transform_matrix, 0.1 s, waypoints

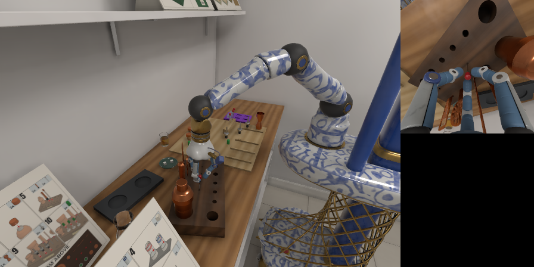R 378 498 121, 1 3 -100, 71 70 3, 18, tips 0 -17 146, 15 9 146, -15 9 146. Base. Camera 44 969 616, 50 -71 -49, -82 -57 -1
matrix: -0.704 0.710 0.007 0.378 0.710 0.704 0.028 0.498 0.015 0.025 -1.000 0.121; gripper: 0.018; thumb: 0.000 -0.017 0.146; index: 0.015 0.009 0.146; middle: -0.015 0.009 0.146
base: 0.000 0.000 0.000

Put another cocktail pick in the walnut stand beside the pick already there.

matrix: -0.703 0.711 0.005 0.380 0.711 0.703 0.032 0.489 0.019 0.026 -0.999 0.155; gripper: 0.021; thumb: 0.000 -0.018 0.146; index: 0.016 0.010 0.146; middle: -0.017 0.010 0.146
